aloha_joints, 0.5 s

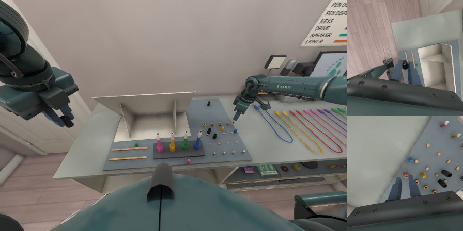R joints 98 52 -121 76 -78 67 -25, 522 -384 96, 0 0 -100, -71 70 0, 20. L joints 133 60 -110 129 -74 101 -51, 344 271 328, 11 23 -97, 91 -42 0, 16. Torso joints 406. Base. Head -4 46. Camera 110 -6 556, 70 -5 -71, -8 -100 0
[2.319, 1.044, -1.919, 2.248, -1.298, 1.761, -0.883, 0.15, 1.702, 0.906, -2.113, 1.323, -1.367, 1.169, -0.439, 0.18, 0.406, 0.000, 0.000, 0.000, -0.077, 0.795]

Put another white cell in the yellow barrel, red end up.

[2.318, 1.043, -1.920, 2.248, -1.298, 1.761, -0.883, 0.00, 1.658, 0.887, -2.114, 1.287, -1.372, 1.136, -0.439, 0.18, 0.406, 0.000, 0.000, 0.000, -0.075, 0.795]
